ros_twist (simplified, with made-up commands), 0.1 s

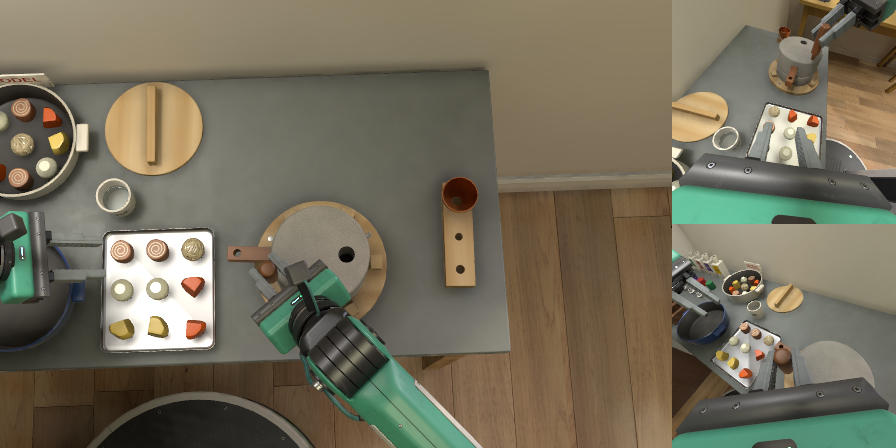R 451 -99 185, 48 60 -64, 79 -62 0, 21. L 423 136 160, 26 -72 -64, -94 -34 0, 34. Base. Camera 278 -223 1348, 21 4 -98, 20 -98 0

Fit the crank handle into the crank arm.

right_twist: {linear: {x: -0.018, y: 0.033, z: -0.029}, angular: {x: 0.00, y: 0.00, z: 0.00}}
right_gripper: {position: 0.012}
left_twist: {linear: {x: 0.000, y: 0.000, z: 0.000}, angular: {x: 0.00, y: 0.00, z: 0.00}}
left_gripper: {position: 0.034}
cmd_vel: {linear: {x: 0.000, y: 0.000}, angular: {z: 0.00}}
